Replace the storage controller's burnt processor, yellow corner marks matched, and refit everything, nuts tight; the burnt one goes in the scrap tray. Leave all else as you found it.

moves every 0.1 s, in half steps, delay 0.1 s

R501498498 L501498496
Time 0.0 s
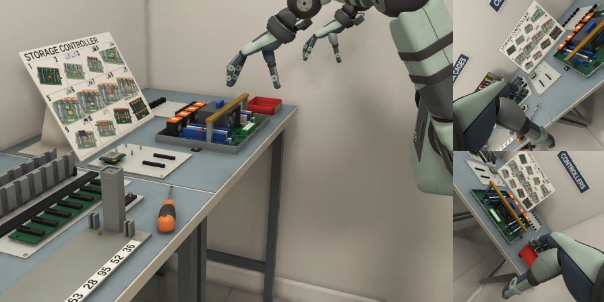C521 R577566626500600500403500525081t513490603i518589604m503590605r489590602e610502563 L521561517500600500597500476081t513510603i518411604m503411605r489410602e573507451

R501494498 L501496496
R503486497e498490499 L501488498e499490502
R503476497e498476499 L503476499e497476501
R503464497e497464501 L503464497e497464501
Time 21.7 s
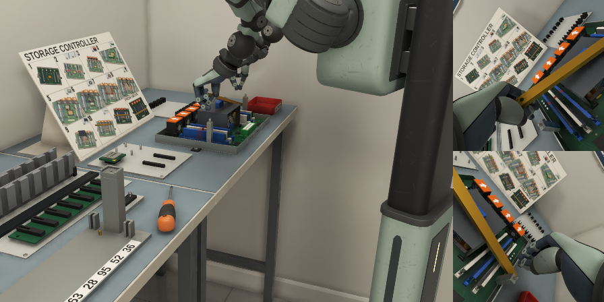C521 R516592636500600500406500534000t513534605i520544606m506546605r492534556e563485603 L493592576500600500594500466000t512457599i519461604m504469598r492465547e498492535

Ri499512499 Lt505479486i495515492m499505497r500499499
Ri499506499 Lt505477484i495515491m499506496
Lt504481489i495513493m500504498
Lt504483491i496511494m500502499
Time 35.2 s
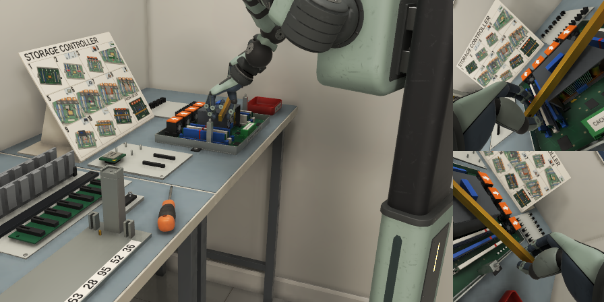C521 R516593647501600500402501519004t513530604i520548606m505546605r492534555e567490613 L503599583499600500598501481026t512480604i520441605m505441605r492466555e512498549

Lt500496501i500506500m500505500
Li500506500m500505500
Lt500497500i500506500m500505500
Lt500494500i500506500m500505500
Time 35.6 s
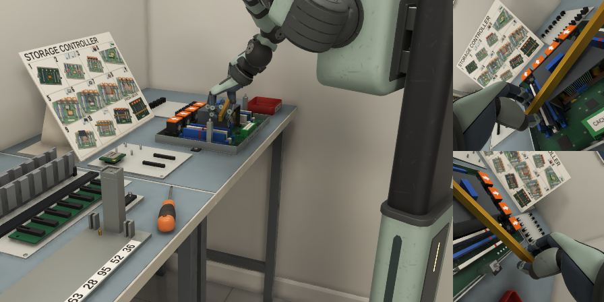C521 R516593647501600500402501519004t513530604i520548606m505546605r492534555e567490613 L503599583499600500598501481015t513476605i520448606m505447605r492466555e512498549

Lt500494500i500506500m500505500
Lt500495500i500507500m500505500
Lt500500499i499502499m500506499
Lt500494498i499504498m500502499
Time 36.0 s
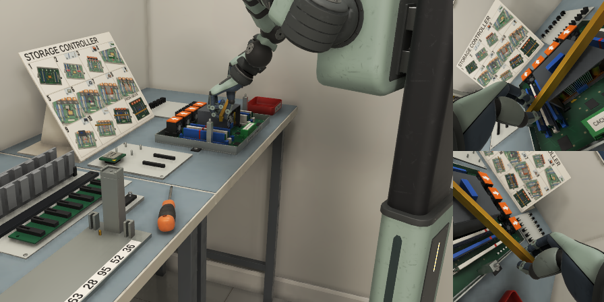C521 R516593647501600500402501519004t513530604i520548606m505546605r492534555e567490613 L503599583499600500598501481006t513472605i521453607m505453606r492466555e512498549

Lt501486495i498506497m500503497r500500498
Lt502479493i498508497m500505497
Lt502479493i498509497m499507497r500500497
Lt502481493i498510496m499507496
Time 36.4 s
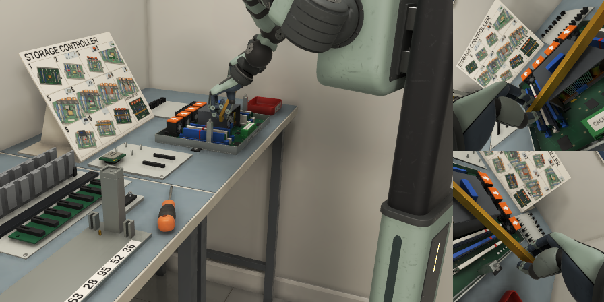C521 R516593647501600500402501519004t513530604i520548606m505546605r492534555e567490613 L503599583499600500598501481004t513471604i520454606m505454605r492466554e512498549

L501496496t502483494i497511496m499509496r500500498
L501494496i497512495m500509495r500500498
L501492498r500500498
L501492498
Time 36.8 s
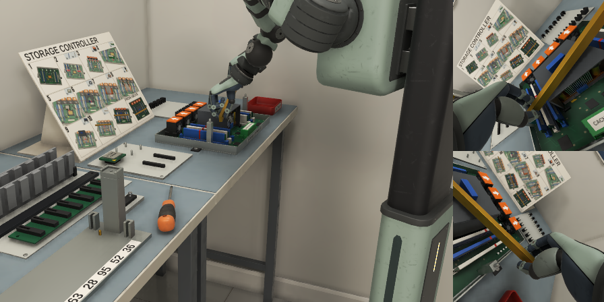C521 R516593647501600500402501519004t513530604i520548606m505546605r492534555e567490613 L503598583499600500598501481004t513470605i520454606m505453605r492466552e512497549

L501492498t502482493i497510496r500500498
L501492496
hold
Lm499507497r500499498
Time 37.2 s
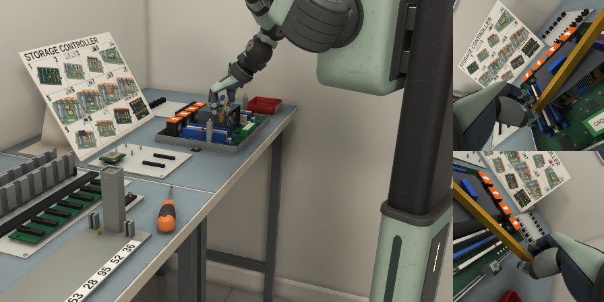C521 R516593647501600500402501519004t513530604i520548606m505546605r492534555e567490613 L503597583499600500598501481004t513471605i521454606m506454605r492466549e512496548

hold
hold
Lt501491497i498505498m500504498
Lt500501500i500501500m501500500r500501501
Li500499500
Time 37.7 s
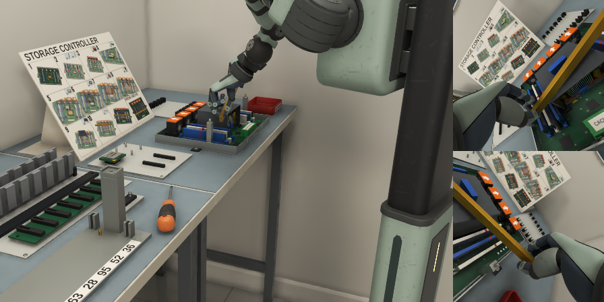C521 R516593647501600500402501519004t513530604i520548606m505546605r492534555e567490613 L503597583499600500598501481004t513471605i521454606m505454605r492465547e512496548

Lm500499500
Lt500500499i500499500
Lt500501500i500499500m499498500
Lt500504499i500495499m500495499
Lt500507500i499491499m500492500r500500503
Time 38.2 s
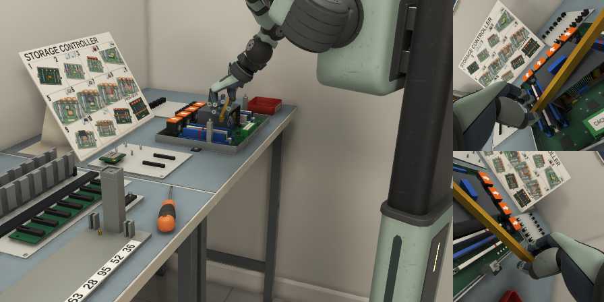C521 R516593647501600500402501519004t513530604i520548606m505546605r492534555e567490613 L503597583499600500598501481009t513473605i521452606m505452605r492466548e512496548

Lt500505500i499492500r500501505
Lt500502500i499495500
Lt500499500r500500504
hold
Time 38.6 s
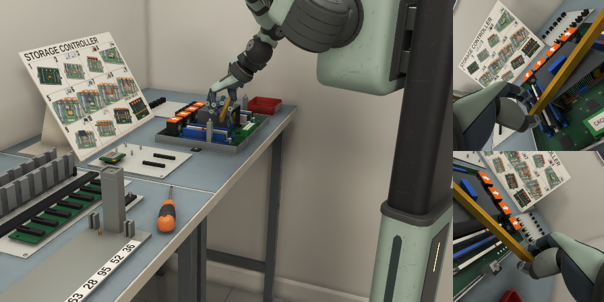C521 R516593647501600500402501519004t513530604i520548606m505546605r492534555e567490613 L503597583499600500598501481021t513478605i520444606m506444605r492467553e512496548

L500500494
L499504487r500500501
L496508482500498500500
L497508480
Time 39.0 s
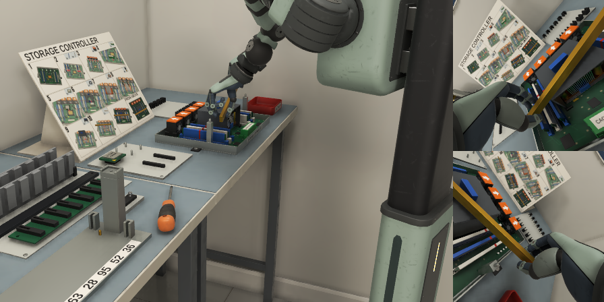C521 R516593647501600500402501519004t513530604i520548606m505546605r492534555e567490613 L503598582499600500598501481020t513477605i520444605m506444605r492466555e512496548

L497504484
hold
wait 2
Lt500496500i500503500m500504500
Lt500495500i500505500m500505500
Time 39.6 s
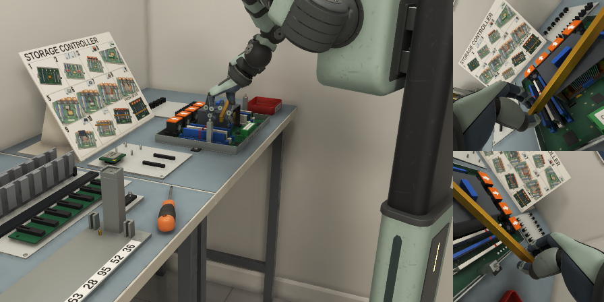C521 R516593647501600500402501519004t513530604i520548606m505546605r492534555e567490613 L502599579499600500598501482020t513477605i520444605m506444605r492466555e511497548

Lt500495500i500505500m500505500
Lt500495500i500505500m500506500
L501500496t500495500i500505500m500506500
Lt500495500i500505500m500506500
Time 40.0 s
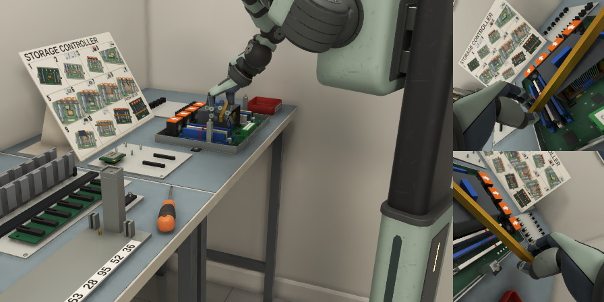C521 R516593647501600500402501519004t513530604i520548606m505546605r492534555e567490613 L502599579499600500598501482010t513472605i520449605m506450605r492466555e511497548

Lt500500499i500506500m500502500
Lt500498499i500504500m499502499
Lt501485495i499506497m499508496r500500499
Lt503472488i497511494m499513493r500500498
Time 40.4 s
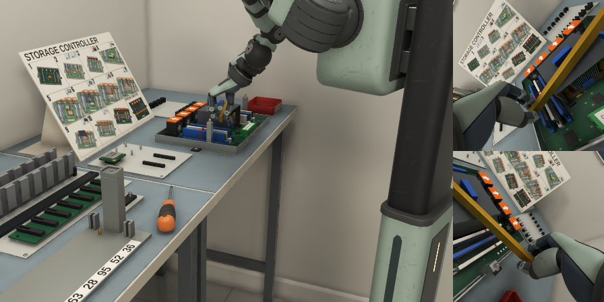C521 R516593647501600500402501519004t513531604i520548606m505546605r492534555e567490613 L502599579499600500598501482006t512472605i520453606m506453606r492466555e511497548

Lt505464481i496515492m499517490
Rt500499500i500501499m500502500 Lt505467481r500500497
R499498497i500502500m500503500 Lt505468482i497516492
L501498498t505470483m498518489r500500498
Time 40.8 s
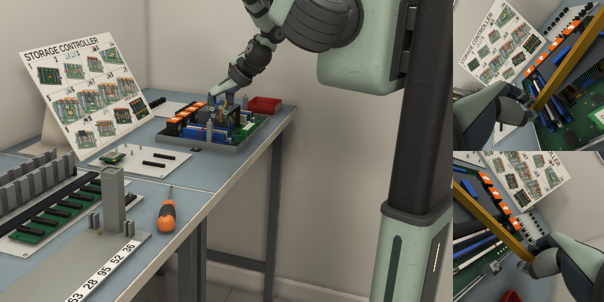C521 R516593647501600500402501519004t513531604i520548605m505547605r492534555e567490613 L502599579499600500598501482001t512467604i518453605m505453606r492466553e511497548

Rt500498500m500502500r500500501 L501496498t505472485i498518491m499519488r500500498
L499496497
L501496496r500500498
Rt500500501 L501494496
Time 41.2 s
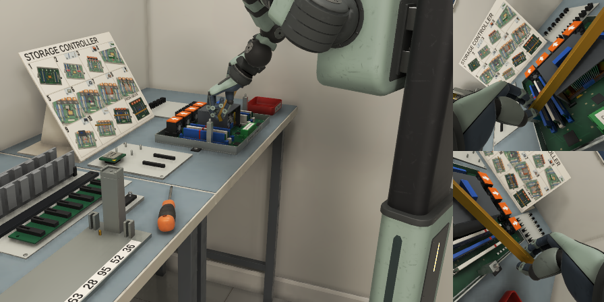C521 R515593647501600500402501519009t513528604i520550605m505550605r492534555e567490613 L502598579499600500598501482000t512465603i521453605m506453606r492466550e511496548

Lr500499498
L501498498
hold
hold
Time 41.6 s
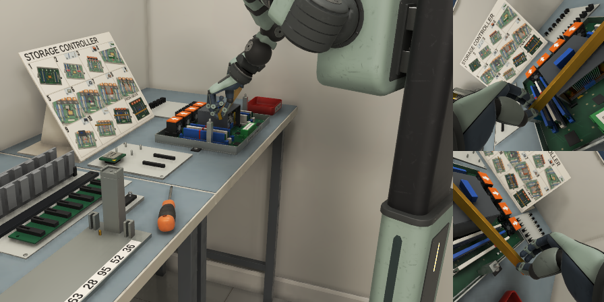C521 R515593647501600500402501519009t512528605i520550605m505550605r492534555e567490613 L502597579499600500598501482000t512466603i521453605m506453606r492466548e511495547

Lr500499499
Rt500498500i500503500m500503501
Rt500494500i500507500m500507501
Rm500507500
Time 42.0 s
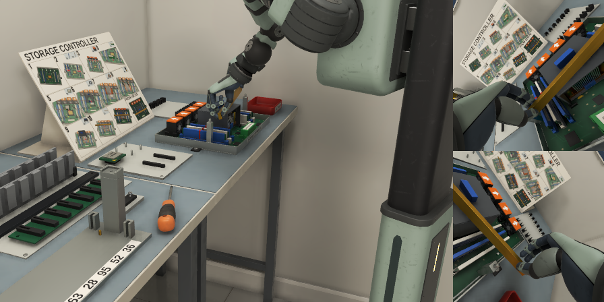C521 R515593647501600500402501519009t512528605i520550605m505550605r492534555e567490613 L502597579499600500598501482000t512466603i521453605m506453606r492465547e511495547

hold
hold
Lt506472485i495518491m497520487r500499500
hold
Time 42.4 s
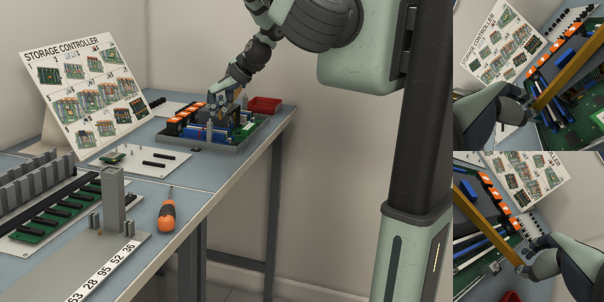C521 R515593647501600500402501519021t512523605i520557605m505557605r492534555e567490613 L502597579499600500598501482000t512466603i521453605m506453606r492464547e511495547

hold
R504502501
R505506508
R507510515
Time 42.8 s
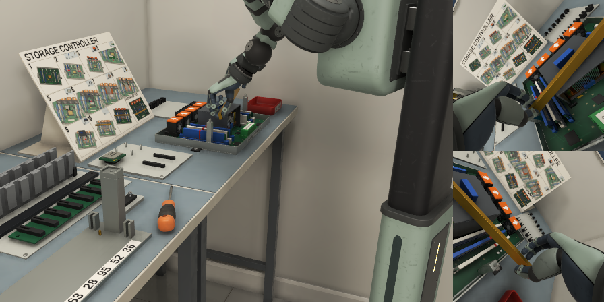C521 R516593648501600500402501519022t512523605i520557605m505557605r492534555e567491613 L502597579499600500598501482000t513466603i519453605m506453606r492464547e511495547

R507510515
R507508511
hold
Lt504473485
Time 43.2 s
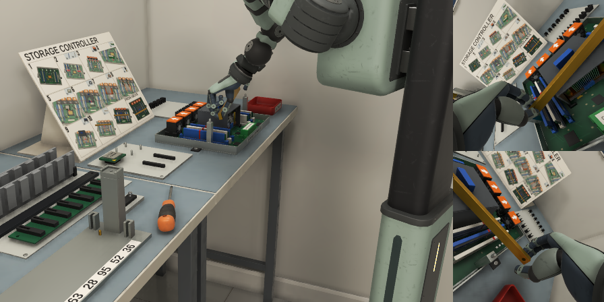C521 R517596651501600500402501519022t512523605i520557606m505557605r492534555e567493616 L502597580499600500598501481000t514466603i519453605m506453606r492464547e511495547

hold
hold
hold
R501498498t500504500i500498500m500499500
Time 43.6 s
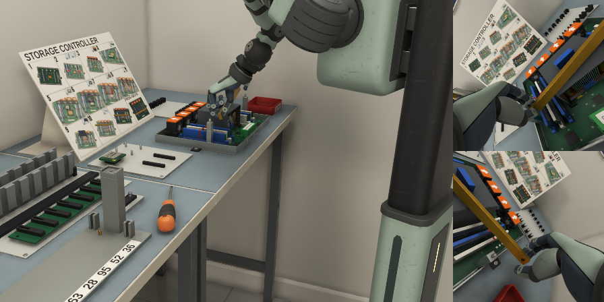C521 R517595651501600500402500519022t512523605i520557606m505557605r492534555e568493616 L502597579499600500598501481000t514466603i519453605m506453606r492464547e511495547

Rt500508500i500494500m500495500 Lt503473486
hold
Rt500507499i500494499m500495500
Rt500506499i500494499m500495500
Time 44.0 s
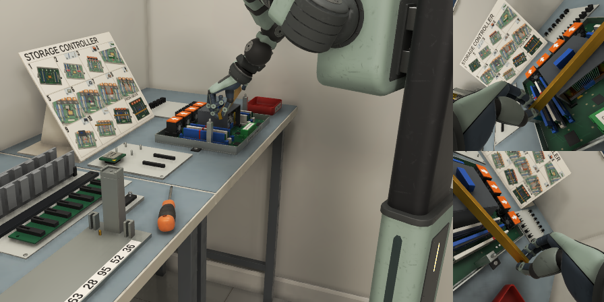C521 R517595651501600500402500519011t512529605i520552606m505553605r492534555e568493616 L502597579499600500598501481001t513466603i519453605m506453606r492464547e511495547

Rt500505500i500494500m500495500
Rt500499500i500501500m500495500 L501500496
Rt500506498i499497499m500498499
Rt502520491i498491496m500493496r500500498
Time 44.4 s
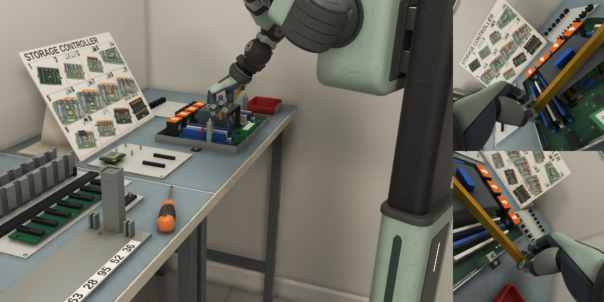C521 R517595651501600500402501519006t513530605i520550606m505549606r492534555e568493616 L502597579499600500598501481001t513467604i519454605m506454606r492464547e511495547

Rt504531484i497485494m499488493
Rt504532481i497483492m499485491r500500497
Rt503527485i498484493m499486492 L501496496
R501496498t501519491i499487495m500488494r500500498 L501494496
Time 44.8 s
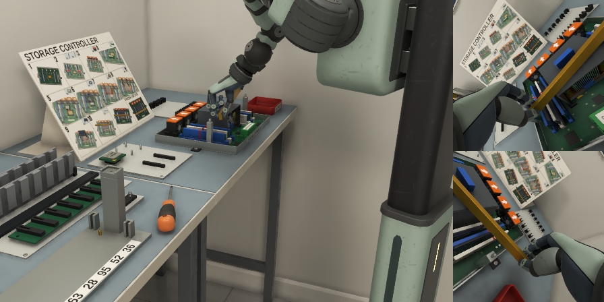C521 R517595651501600500402500519001t514536603i518549605m505549605r492534553e568493616 L502597579499600500598501481001t513467604i519454605m506454606r492464547e511495547

R501494498t501517492r500500498 L501492498
R500494496t500515492i495481491m502498499r500500498 L500488500
R500494494t500518490i495478489m501502501r500500498 L501488498
R501494492499500502500t501519489i495479490m500497498r500500498 L501490498t507470484i498516492
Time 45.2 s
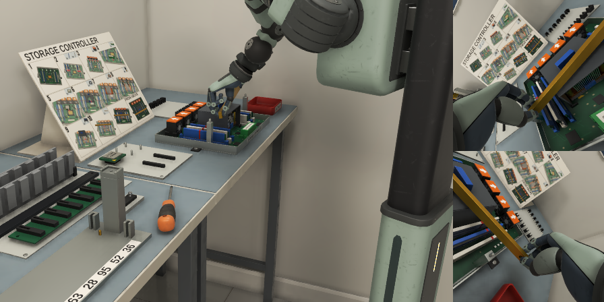C521 R517595652501600501402500519000t514539602i524550606m504539600r492534551e568493616 L502595579499600500598501482001t508468604i519454605m506455605r492464547e511494547

R499496491t504524485i493485494r500500498 L502492501
R498498493t505525485i495483493m500495497r500501498
Rr500501498 Lt511470484i499517491
Rt504520487
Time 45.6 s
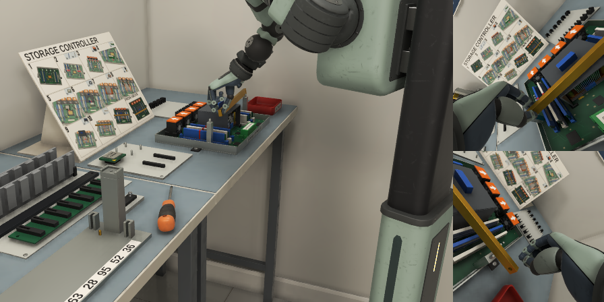C521 R517594651500600500402500519000t514544600i520542603m505540600r492535548e568492616 L502594579499600500598501482000t508467604i516454605m506455605r492464547e511493546

Rt499492504i500503502m500505505r500499507
Rt498493504i500500502m500502505 Lt511470484i496515492
R501496496t498485504i499506501m500510504r500499507
R501492496t499484502i500508500m501513502
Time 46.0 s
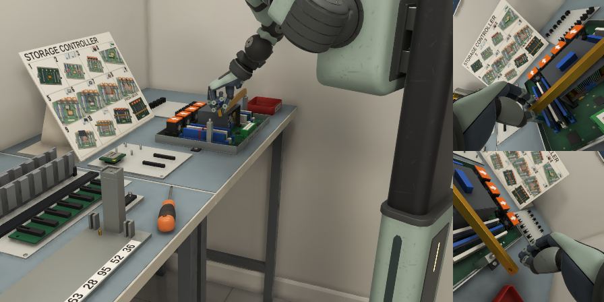C521 R517594651500600500402500519000t514541602i521545606m505541603r492534554e568492616 L502594579499600500598501482000t508467604i520454605m506455605r492464547e511493546

R504490495500502500500t499481502i501511500m501516502 Lt512470484i497517492
R507492492i500509500m500511501
R511494489500504500500i499506500
R512496490500506500500
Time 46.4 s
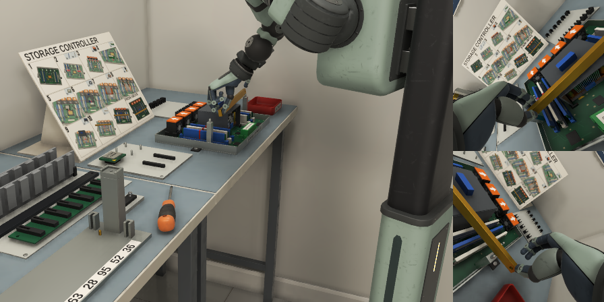C521 R518593650500600500402500520021t513523605i521556605m506556605r492534555e568491615 L502595579499600500598501482000t508467604i521454605m506455605r492464547e511493546

R512498490 Lt513470484i495516492
R512504492500502500500
R508510495501502498500
R503514497 Lt514470483i496517491
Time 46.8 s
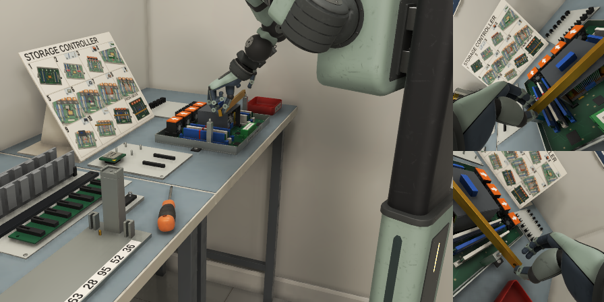C521 R520594649500600500403500523024t513521605i520558605m506558605r492534555e569489614 L502594579499600500598501482000t509467604i520454605m506455605r492464547e511493546

R501514496
R501514498
R501510498
R501508496 Lt501471484m498517488
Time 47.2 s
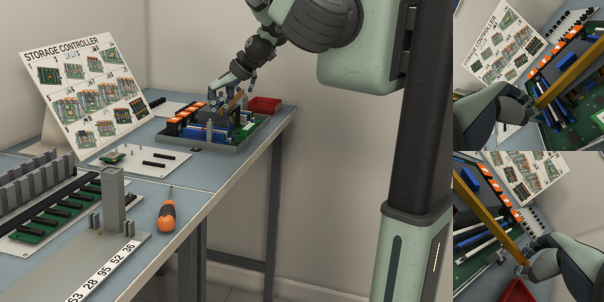C521 R520597649501600500403500523024t513521605i520558605m506558605r492534555e568491615 L502594579499600500598501481000t519465603i518452605m505462601r492464547e511493546

R501504496 Lt500477487i498521490m500498502
Lt499481490i497527487m501489509
Li497528486m501488510
Lt500483491i495526488m500501500
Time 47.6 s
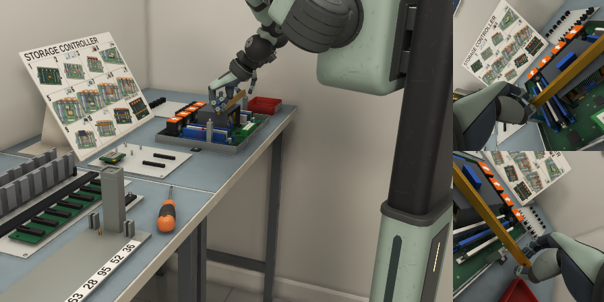C521 R521598649501600500403501523024t513521605i520558605m506558605r492534555e567492615 L502594579499600500598501482000t517460602i520450606m504465600r492464547e511493546

Lt500481490i495523489m500507495
R502500501 Lt499479489i496521490m499509493
R502502505500502500500 Lt499478488m500503498
R504504508500504500500 Lt498477487m500497502
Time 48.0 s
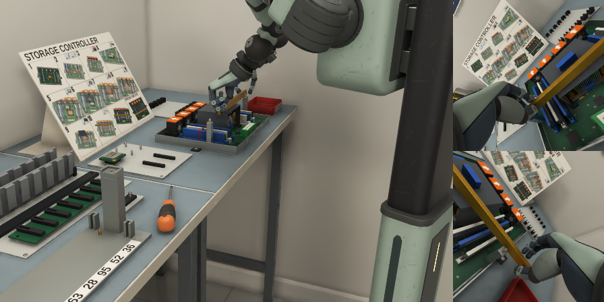C521 R521598649501600500403501524024t513521605i520558605m506558605r492534555e567493615 L502594579499600500598501482000t518463603i520451606m504470596r492464547e511493546

R503504510 Li495522489m500495504
R502502507502502501500
Lt497478488i496521490m500501500
Lt496479489i495521490m500503498
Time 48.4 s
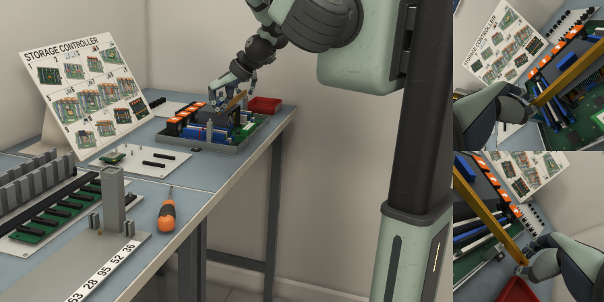C521 R521599652500600500403500526024t513521605i520558605m506558605r492534555e568494617 L502594579499600500598501482000t518463603i521451606m504466600r492464547e511493546

hold
Li496522489
Rt500505500i500497500m500496500 Lt496478488i496521490m500499500
Rt500506500i500495500m500495500
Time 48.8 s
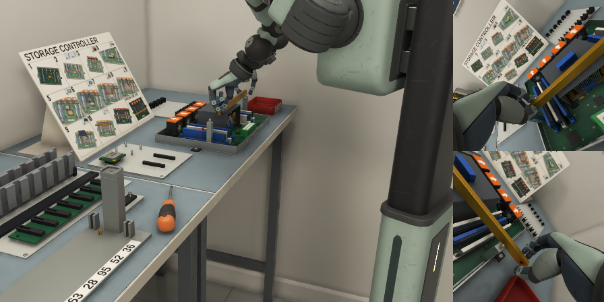C521 R521599651500600501403500526024t513521605i520558605m506558605r492534555e568494617 L502594579499600500598501482000t518463603i520451606m504469597r492464547e511493546

Rt500506500m500495500
Rt500505500i500495500m500495500 Lt495478488i496522489
Rt500505500i500495500m500495500
Rt500505500i500495500m500495500
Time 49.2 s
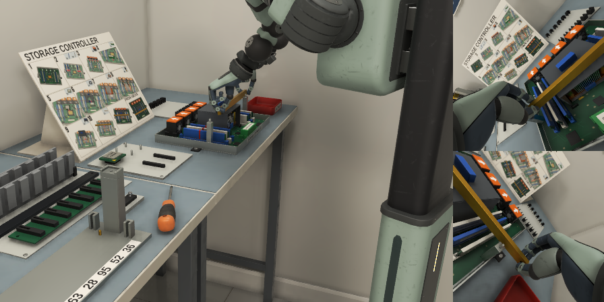C521 R521599652500600501403500526012t513528605i520552605m506552605r492534555e568494617 L502594579499600500598501482000t517463603i520451606m504468598r492464547e511493546

Rt500505500i500495500m500495500
Rt499500500i500495500m500495500 Lt494478488i496521490
Rm500499499
Rt500512496i499496498m499495497r500500499
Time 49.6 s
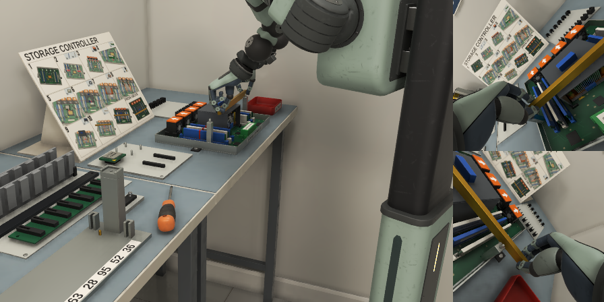C521 R521599651500600501403500526006t513529605i520548606m506547606r492534555e568494617 L502594579499600500598501482000t516463603i520451606m504468598r492464547e511493546

Rt502523491i498493497m499493496r500500498
Rt503530486i498490495m499490494
Rt503527487i498489495m499489494r500500497
Rt503525489m499488494
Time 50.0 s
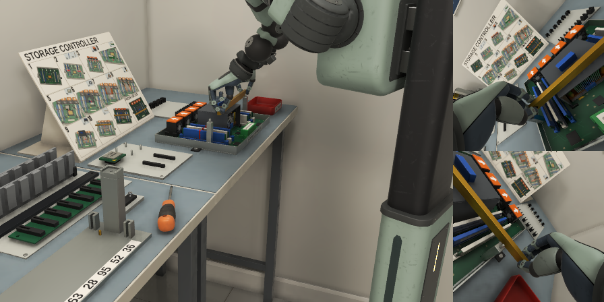C521 R521599652500600501403500526002t513533604i520548605m505548605r492534554e568494617 L502595579499600500598501482000t513463603i520450606m504468598r492464547e511493546

Rt503523489i497488494r500500498 Li495523489m500501501
Rr500500498
Lt497478489m500502499
Rt502516493i499491497m500491495r500500498
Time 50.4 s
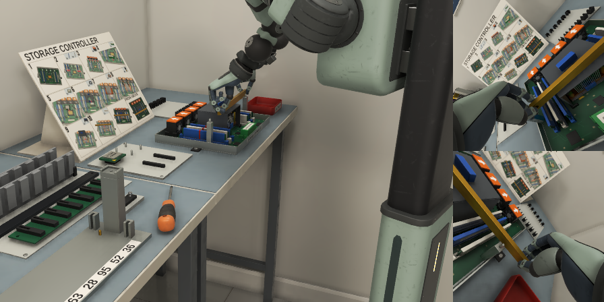C521 R521599652500600501403500526002t512533604i519548605m504548605r492534551e568494617 L502595579499600500598501482000t513463603i522451606m504469598r492464547e511493546

R501496496r500500498 L501498498
R500492496t503517493r500500498
R499488497i499492497m500492496r500501498
R499486497
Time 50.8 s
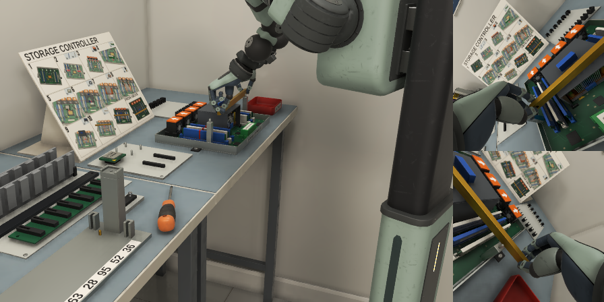C521 R521599652500600501403500526003t512532604i520547605m505547605r492534549e568494616 L502594579499600500598501482000t513463604i522451606m504469598r492464547e511493546

R500484496
R500484496
R499486497t504519492i498491496m499491496r500501499
R499488497t504522491i498490496
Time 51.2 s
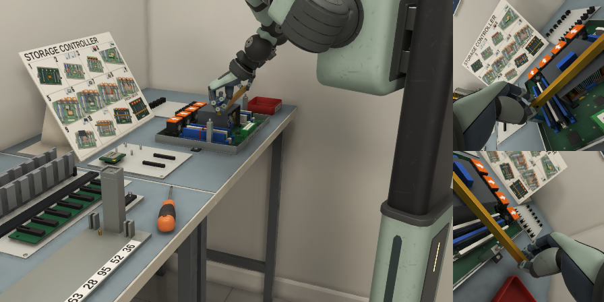C521 R521596652500600501403500526003t512532604i520547605m505547605r492535548e568492616 L502594579499600500598501482000t513463604i522451606m504469598r492464547e511493546

Rt504520492i498491496
Rt504518493i498492497m500492496
hold
Rt505520491i497490496m500490495
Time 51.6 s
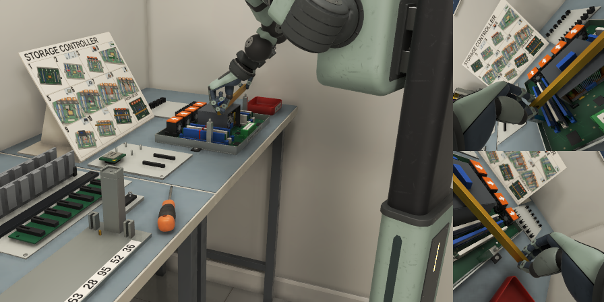C521 R521595652500600501403500526003t512532604i520547605m504547605r492536547e569491615 L502594579499600500598501482000t513463604i522451606m504469598r492464547e511493546

R500492496t505524489i497488495m500489494 L501492498t498478488i493523489m500502499
R498480493t505525489m500488494 L501480498
R488472491 L490474498
R474472490500502500500 L468472499502504501500
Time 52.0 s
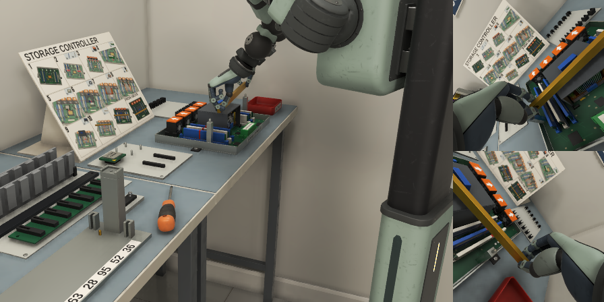C521 R520592652500600501403500526002t512533604i519547605m506547605r492536547e569489615 L502592579499600500598501482000t513464603i522451606m504469598r492464547e511492545

R456480492500504500500 L447480499503506499500
R445490492500506500500 L434490499501506498500e454502464
R441498493498506499500 L429496501500506500500
R439498492500504500500 L429498501502506501500
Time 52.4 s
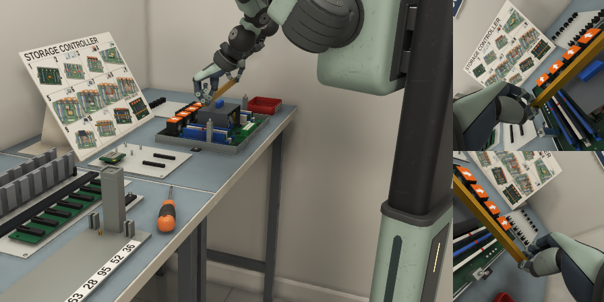C521 R511589651500600501404500529002t511533604i519547605m506547605r492536547e566489612 L490589579500600500598500479000t513464603i522451606m504469598r492464547e504489539

R441498493500504500500t507524488 L429496501502508501500
R443498492500506500500 L431496502502508501500t499478489i493524488
R445506492500506500500 L434506501502506501500
R449520494500504500500 L440522501502506501500
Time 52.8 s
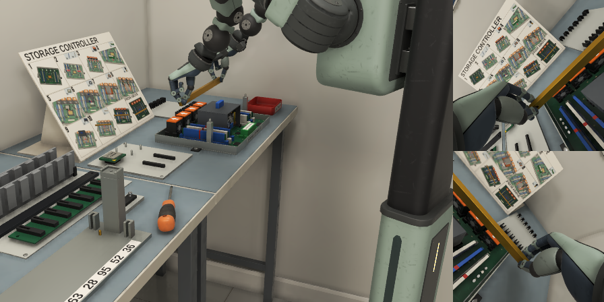C521 R498589650500600501405500533002t512533604i519547605m506547605r492536547e562494610 L474589579499600500597501475000t513464604i521451606m504469598r492464547e497490532

R462536494500504500500 L454534502
R478548496 L473544503
R491548495 L492546504500502500500
R500538496 L501538503
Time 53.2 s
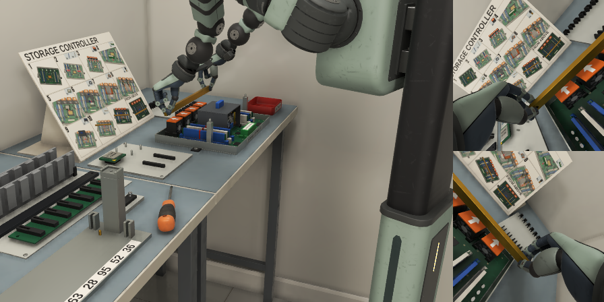C521 R491598650501600500406501535002t513533604i519548605m506548605r492536547e558503610 L465598579499600500596501474000t513464604i521451606m504470598r492464547e492496530

R502524494 L504524500
hold
Lt500477488i494524488
L504498501
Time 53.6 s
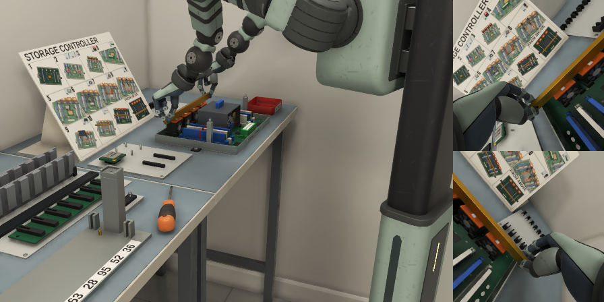C521 R491602650500600500406500535002t513533604i519548605m506548605r492536547e557508611 L465602579499600500596501473000t513464604i521451606m504470598r492464547e491500532

R501500496t506523489m498487493
R504500495499500497500 L506498500500502496500
R511500493495500490500 L511498500497502490500
R511498493494502483500 L511496500496502483500
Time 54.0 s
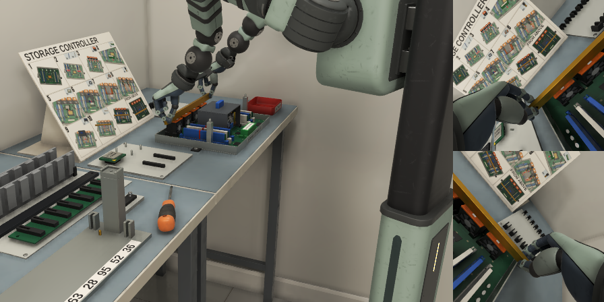C521 R491603649502600500406502535002t513533604i519547605m507547605r492536547e557508611 L466602579502600499596498473000t513464604i520451606m504470598r492464547e491500532

R504498495492502480500 L504496501494502481500
R497500497492500480500 L497498501492502480500
R496502499492500480500 L499500504492502480500
R499502497494500483500 L499500504496502483500
